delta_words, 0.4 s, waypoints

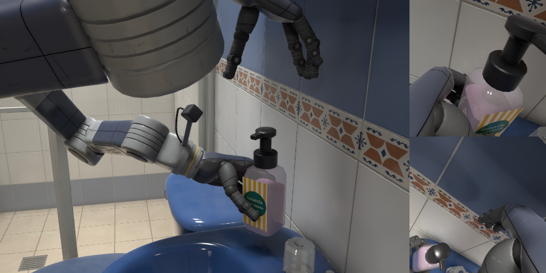R 94 83 606, 0 100 0, 98 0 20, 96, tips 15 -12 123, 21 106 124, 4 106 125, -13 107 122, -28 104 102. L 104 319 631, 58 60 -55, -71 4 -71, 51, tips 15 -13 124, 20 -79 125, 3 -79 125, -13 -79 121, -28 -75 109. Camera 1203, 0 29 96, 100 0 0

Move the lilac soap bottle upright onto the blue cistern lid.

R away 1 tipaway 0 L left 41 down 4 away 158 ccw 4 tipleft 1 close 15t502468493i500519497m501510498r500505499l500500500
